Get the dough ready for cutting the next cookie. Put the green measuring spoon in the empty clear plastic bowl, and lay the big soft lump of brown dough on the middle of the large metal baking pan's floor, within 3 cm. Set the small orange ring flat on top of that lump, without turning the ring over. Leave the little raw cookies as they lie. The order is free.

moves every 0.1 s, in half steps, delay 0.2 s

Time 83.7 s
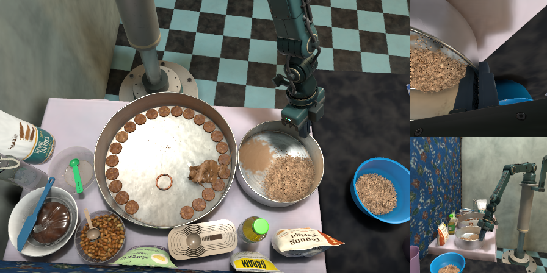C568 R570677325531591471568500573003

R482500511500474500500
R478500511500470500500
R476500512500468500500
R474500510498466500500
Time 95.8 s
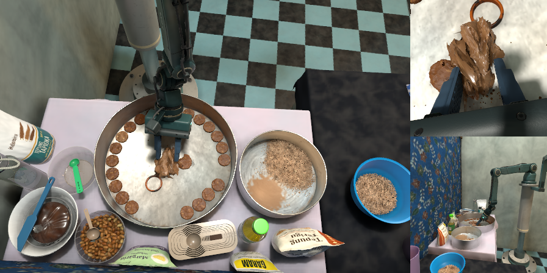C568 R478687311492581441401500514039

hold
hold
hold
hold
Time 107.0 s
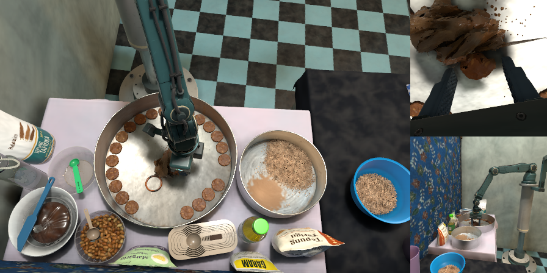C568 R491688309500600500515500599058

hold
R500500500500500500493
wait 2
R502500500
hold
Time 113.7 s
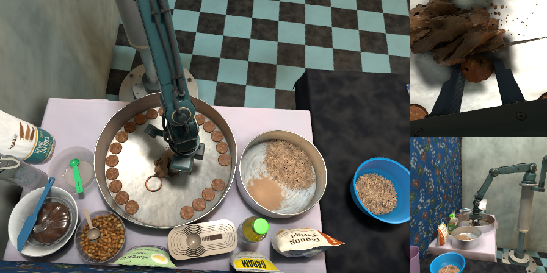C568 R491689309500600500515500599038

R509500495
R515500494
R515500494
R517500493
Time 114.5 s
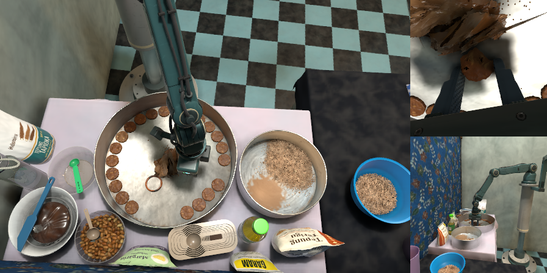C568 R495689307500600500515500599038

R526500492
R526500490
R526500490
R526500490
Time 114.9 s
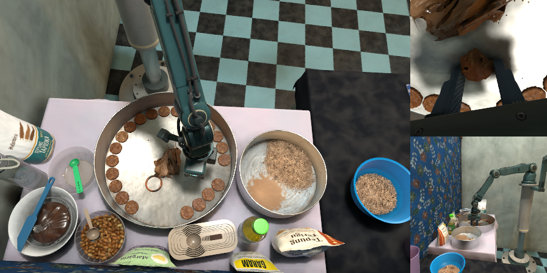C568 R499689306500600500515500599038

R526500490
R524500490
R522500491
hold
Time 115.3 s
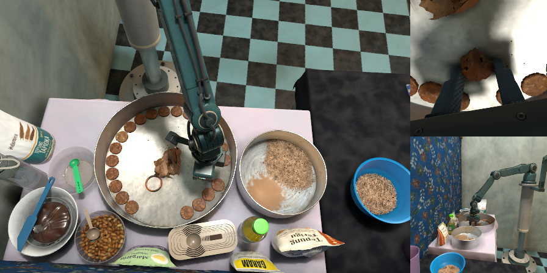C568 R504689304500600500515500599038

R506500499
hold
hold
hold
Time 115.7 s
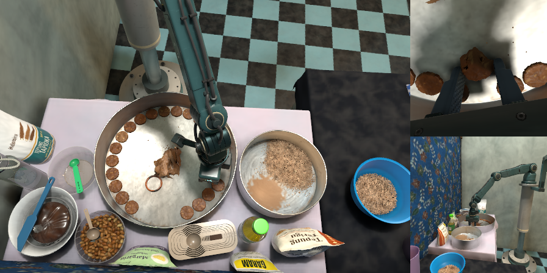C568 R507689303500600500515500599038

hold
hold
hold
hold
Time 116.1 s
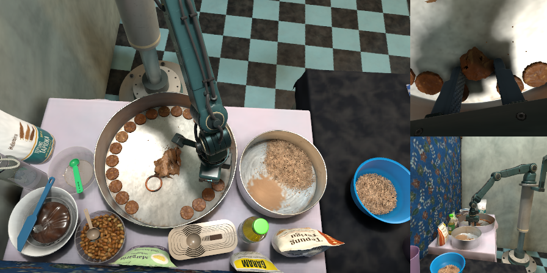C568 R507689303500600500515500599038

hold
hold
hold
hold
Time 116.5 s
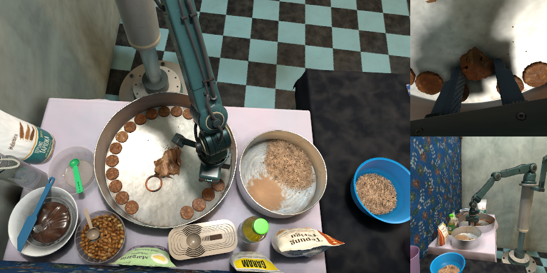C568 R507689303500600500515500599038

hold
hold
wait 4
R500500500500500500497
hold
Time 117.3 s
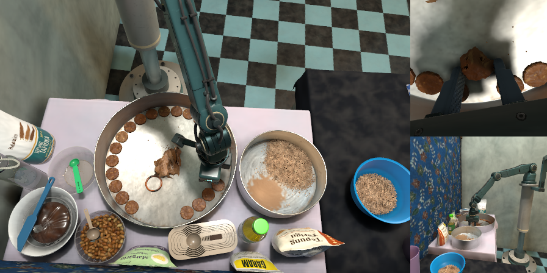C568 R507689303500600500515500599038

R500500498
hold
hold
hold
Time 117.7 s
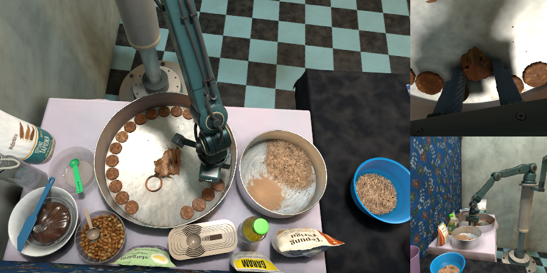C568 R507689303500600500515500599035

R500500500500500500497
R500500500500500500496
hold
R500500500500500500503
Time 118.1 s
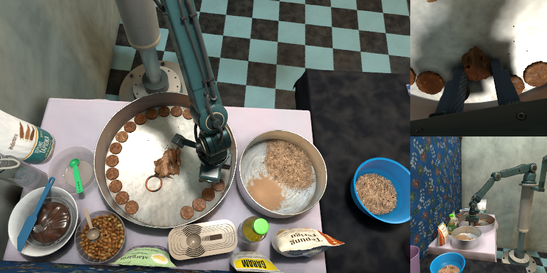C568 R507689303500600500515500599032

R500500500500500500513
hold
hold
hold
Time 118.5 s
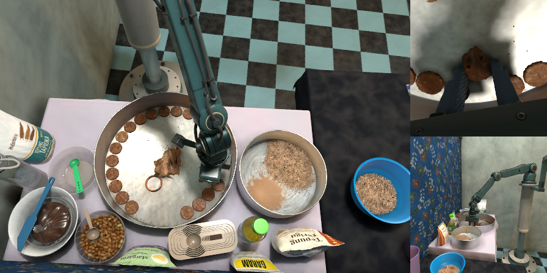C568 R507689303500600500515500599031

hold
hold
R498496500
R496486501
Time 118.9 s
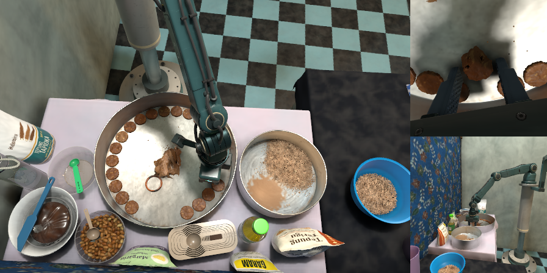C568 R507689303500600500515500599044

R488480502500500500490
R475482506
R460490510500500500476
R454496510
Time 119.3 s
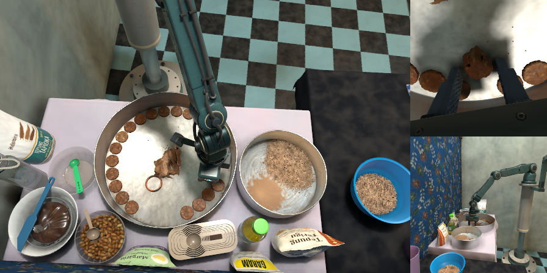C568 R506687303500600500515500599044

R456502509500500500475
R464512508
R477518504
R494518501
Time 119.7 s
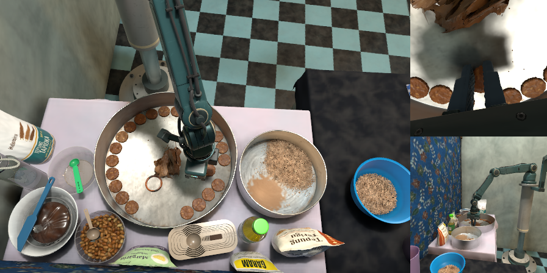C568 R498686305500600500515500599013

R511512498
R519506497
R521502495
R521500495
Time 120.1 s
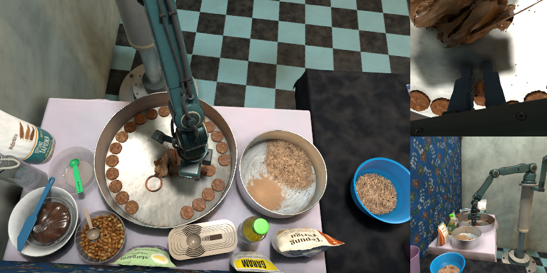C568 R496689305500600500515500599013

R521500495
R523500496
R523500496
R523500496
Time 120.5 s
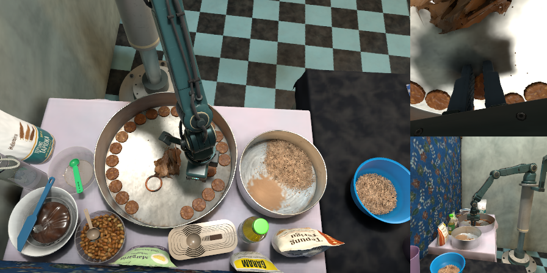C568 R500689304500600500515500599013

R521500495
R519500495
R515500496
hold
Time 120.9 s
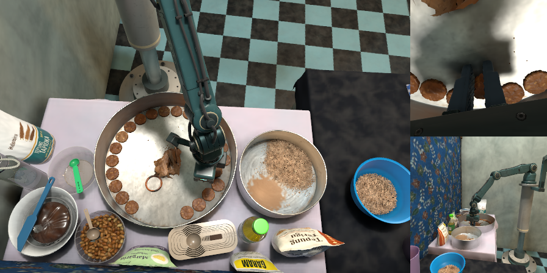C568 R505689303500600500515500599013

hold
R502500500
hold
hold
hold
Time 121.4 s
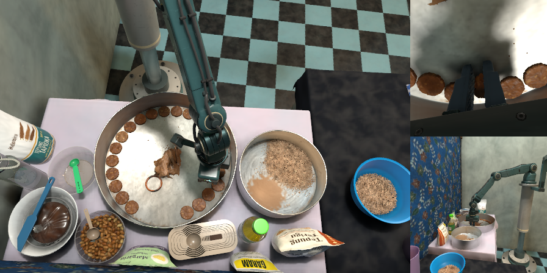C568 R507689303500600500515500599013

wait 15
R505500497
R507500495
R511502496
R511500496
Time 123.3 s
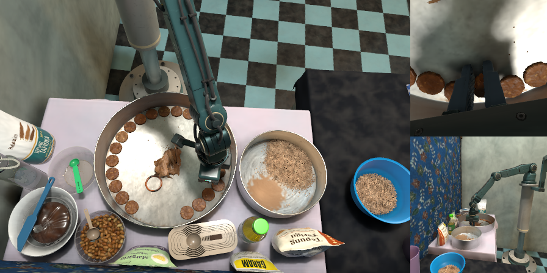C568 R507689303500600500515500599013

hold
hold
hold
hold
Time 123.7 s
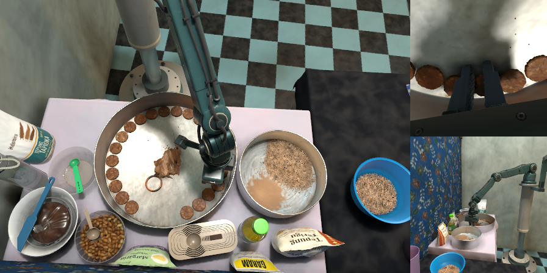C568 R509689302500600500515500599013

hold
R492496501
R483486503
R479462505500498500500
R479438505496492499512
R471434505487470504500
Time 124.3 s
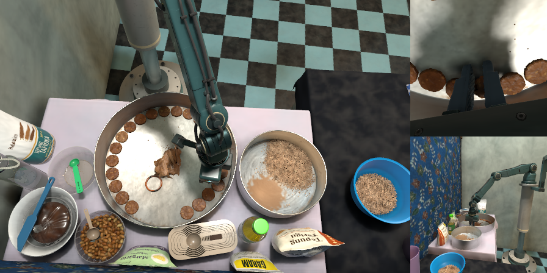C568 R507688302500600500515500599013

R460446510478444509525
R451464512471422515500
R447476511466412519539
R443484513465408527500
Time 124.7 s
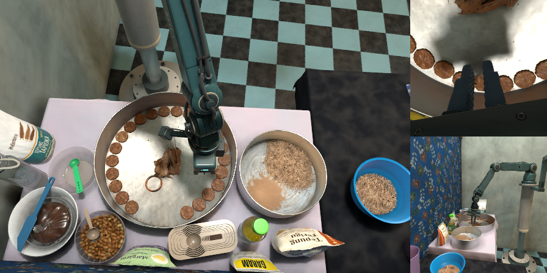C568 R501676304498599489490510599023

R443484513466408533513
R443484511467410541500
R445484511468414545511
R447484511470420548500
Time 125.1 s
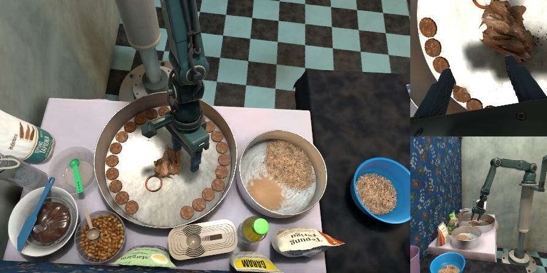C568 R490673306495593465434523571065

R454484510472430546504
R464488508480448537500
R479492507486466526500
R489496502494482513500
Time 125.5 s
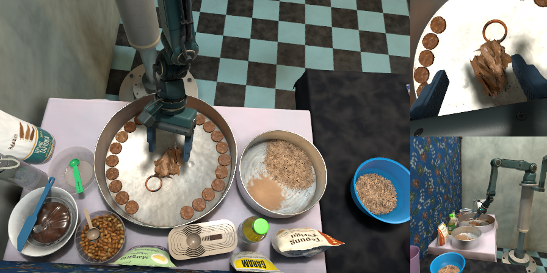C568 R480670308492582444403508525080

R496498501497494506500
R498500498
hold
hold
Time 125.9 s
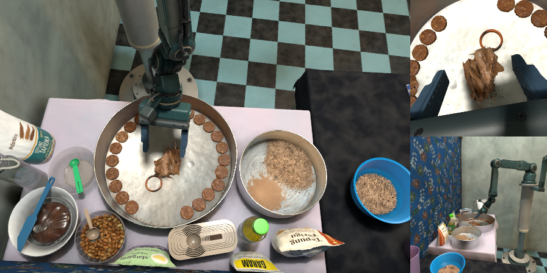C568 R478669308492579439401500513080

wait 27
R499512496
R498526489500504500500
R495546479500506500500
R496560473500508500500
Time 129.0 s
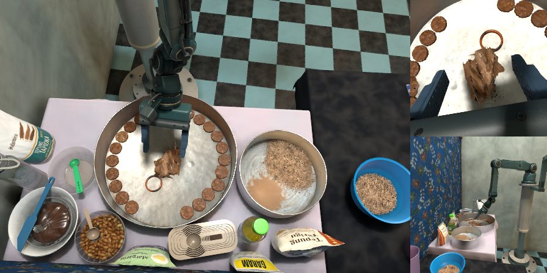C568 R478670308492579439401500514080

R495566479500506500500
R498560488500504500500
R499548496
R500534498
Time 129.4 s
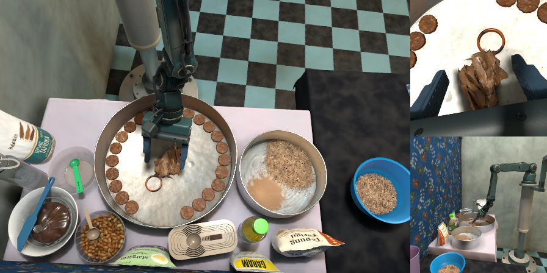C568 R477680304489579439402500518080

R502520500
R502508500
hold
R500498500500500500470
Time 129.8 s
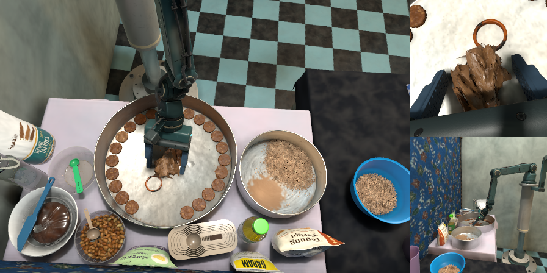C568 R477687303488579439402500519080

hold
R500500500
hold
hold
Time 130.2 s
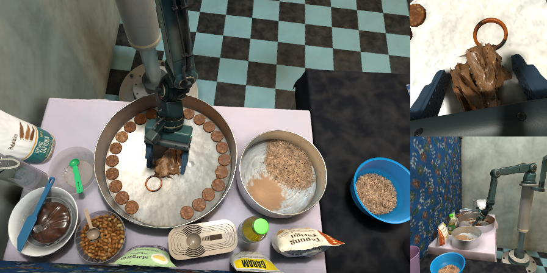C568 R477687303488579439402500519077

hold
R500500500500500500497
R501500506
R504500513500500500497
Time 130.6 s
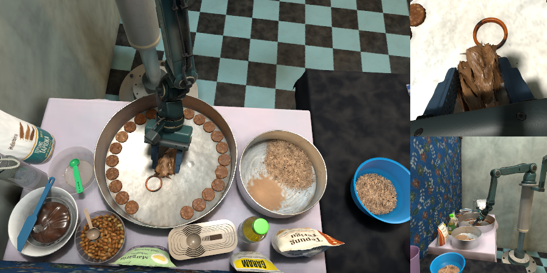C568 R477688303488579439402500519050

R505500517
R507500519
R505500519
R505500517500500500517
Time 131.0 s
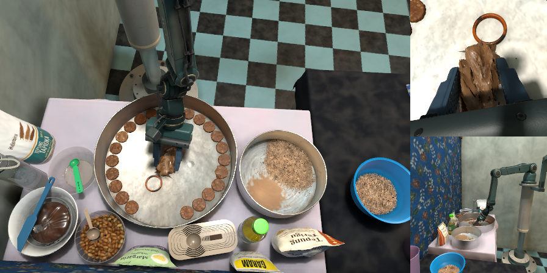C568 R478688305488579439402500519045

hold
R501500504
hold
hold
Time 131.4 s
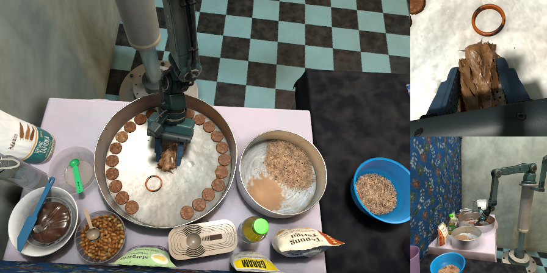C568 R479687308488579439402500519045

hold
hold
hold
hold
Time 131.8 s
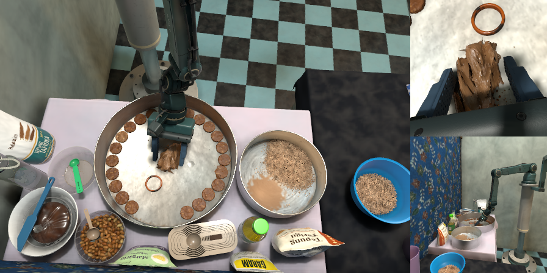C568 R479688308488579439402500519062

hold
R502490500
R502480500
R500464500
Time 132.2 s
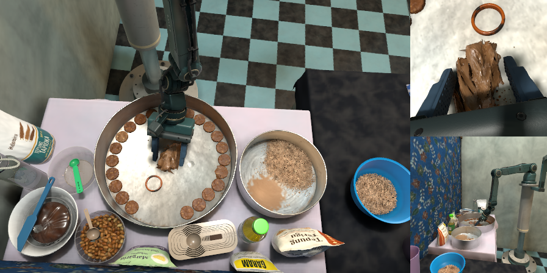C568 R479688308488579439402500519062

R499454504
R501442508
R502440514
R500450514
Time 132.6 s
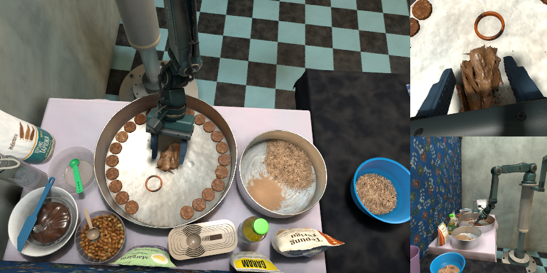C568 R479681309489579439402500519062

R500468510
R499484506
R500494502
hold
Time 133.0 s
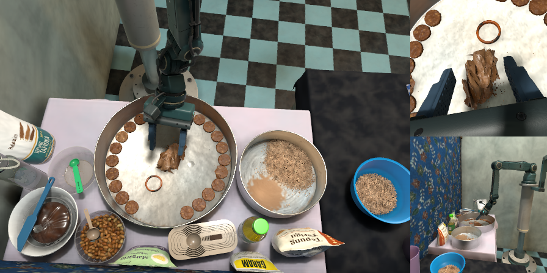C568 R479672311489579439402500519062

hold
hold
hold
hold
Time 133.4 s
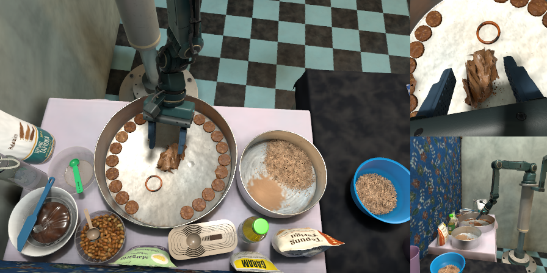C568 R479671311488579439402500519062

hold
hold
hold
hold
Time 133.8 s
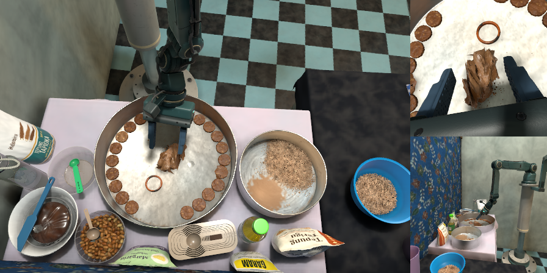C568 R479671311488579439402500519062

hold
hold
hold
hold
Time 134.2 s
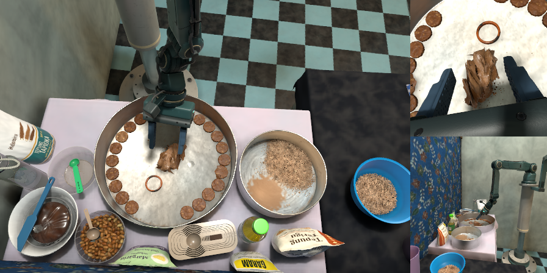C568 R479671311488579439402500519062

hold
hold
hold
hold
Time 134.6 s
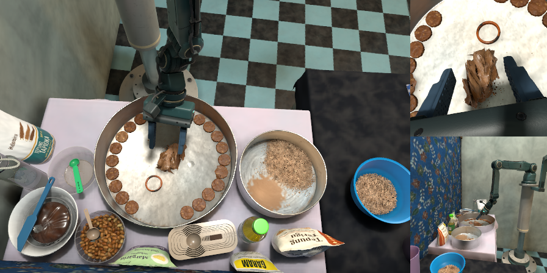C568 R479671311488579439402500519062

hold
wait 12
R500502498504500499497
R501504496511502498485
R501506492519504493500
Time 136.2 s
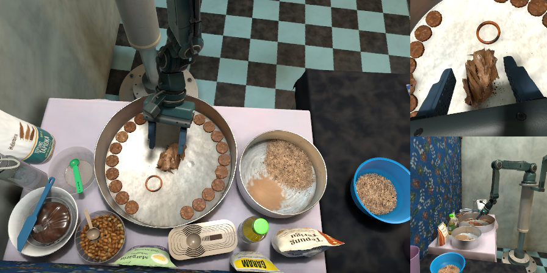C568 R479671311488579439402500519062

R504508490530506491472
R504510488537508488500
R506510487541510487473
R504512488543510487500
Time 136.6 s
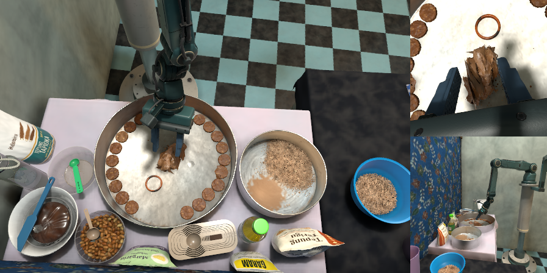C568 R479673310490587452402501522036

R506510489542508489489
R506512489540508489500
R506518491538508490500
R501532494528508492500
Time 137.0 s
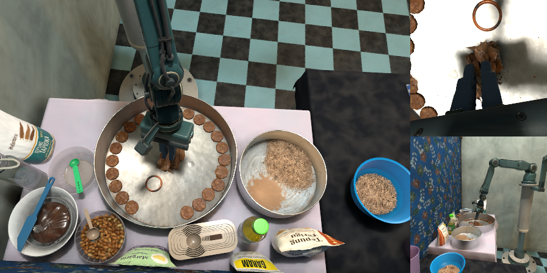C568 R480675308495597478404502528008

R500544498517504497500
R500546500
R500536500502500500503
R500512500500500500503
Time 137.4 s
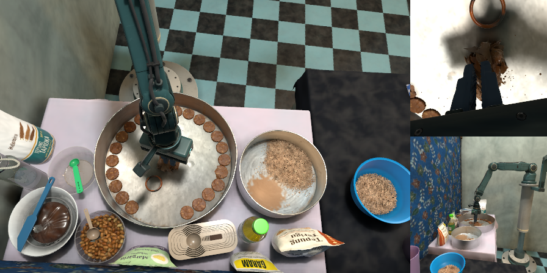C568 R481681306498600495405500533008

R502492502500500500497
R504472511
R507466519500500500497
R509488522
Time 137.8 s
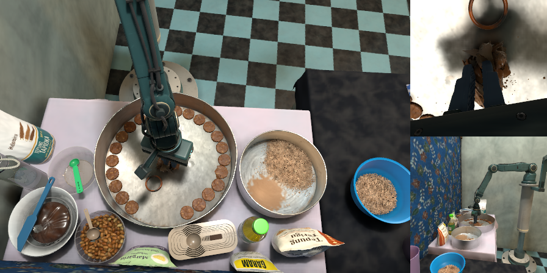C568 R481683307498600495405500533010

R507520519
R504534513500500500500
R501526504
R500506500
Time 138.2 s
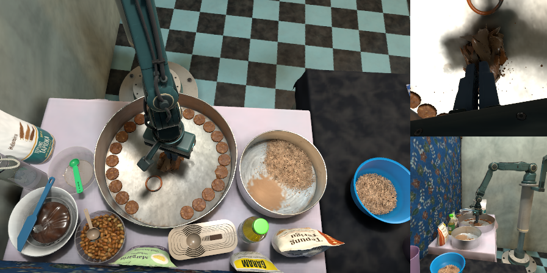C568 R482682311498600496405500533006

R500490502
R502472511
R507466519
R511488522
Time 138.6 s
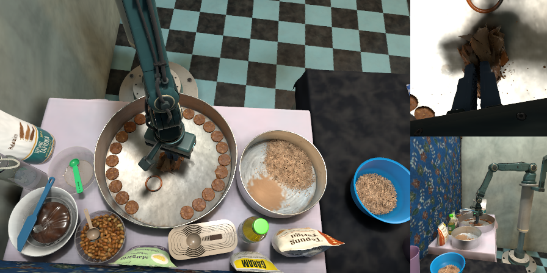C568 R482683311498600495405500533006

R509518520
R504534515
R501526506
R500502500
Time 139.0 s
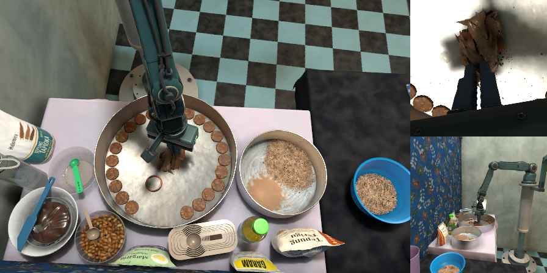C568 R484682315498600495405500533006

R498482500
R481480507
R463492512
R467512513
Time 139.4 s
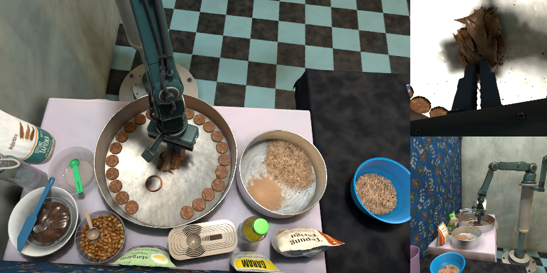C568 R484682316498600495405500533006

R485522506
R498510502
R498490498
R495482481
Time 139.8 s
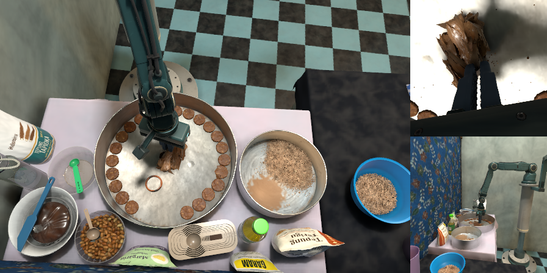C568 R479684317499600495405500533006

R489494470
R490510472
R494520489
R498506498
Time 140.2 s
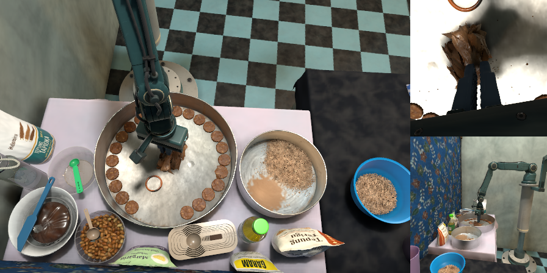C568 R477682313498600495405500533006

R499488496
R495484483
R489492470
R490510472
